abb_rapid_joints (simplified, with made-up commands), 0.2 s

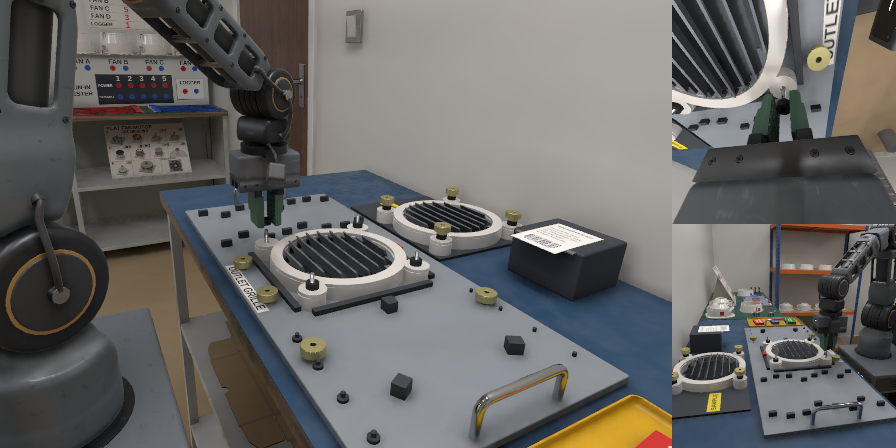R joints -31 4 121 0 55 121, 364 183 881, 0 0 -100, -100 0 0, 16. Torso joints 361. Base. Camera 132 -475 1129, 45 82 -35, 88 -47 3
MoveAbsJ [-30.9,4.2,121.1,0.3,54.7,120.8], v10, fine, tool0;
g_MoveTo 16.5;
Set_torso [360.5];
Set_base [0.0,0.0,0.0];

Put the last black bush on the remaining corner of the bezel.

MoveAbsJ [-30.8,4.5,121.4,0.2,54.1,120.8], v20, fine, tool0;
g_MoveTo 0.0;
Set_base [0.2,0.0,0.0];
